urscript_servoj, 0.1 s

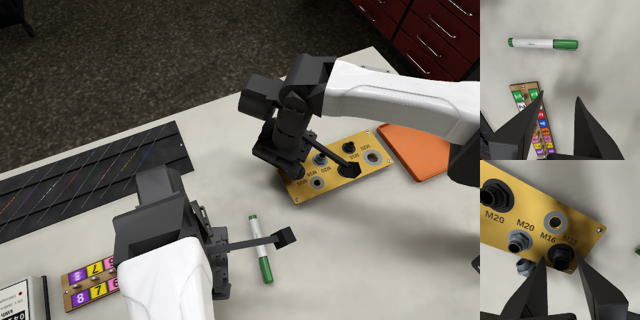R joints 36 55 42 79 90 6, 427 -27 37, 5 3 -100, -50 87 0, 47. L joints 10 3 106 70 90 72, 321 210 100, 0 -1 -100, -88 47 -1, 51. Camera 241 217 612, 42 -23 -88, -52 -85 -3
servoj([0.6295, 0.9607, 0.7411, 1.3822, 1.5745, 0.1086]) # right
rq_move(95) # right
servoj([0.1758, 0.0537, 1.8550, 1.2272, 1.5634, 1.2528]) # left
rq_move(82) # left

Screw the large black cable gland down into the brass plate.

servoj([0.6655, 0.9616, 0.7391, 1.3873, 1.5764, -0.2762]) # right
